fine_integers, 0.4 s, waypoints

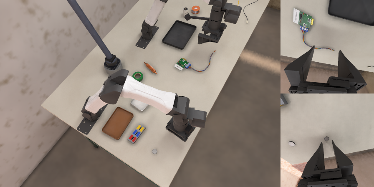R 452 -197 833, 8 -2 -100, 19 98 0, 29. L 396 295 926, 0 -2 -100, 4 100 -2, 75. Camera 576 -534 1763, -32 40 -86, 87 48 -10
45234,-19749,83343,2941,30491,-186,2905,39623,29531,92569,-585,-31401,260,7500

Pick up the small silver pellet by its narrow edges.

45452,-19802,81234,2981,30456,-160,2908,39624,29530,92569,-585,-31402,260,7500
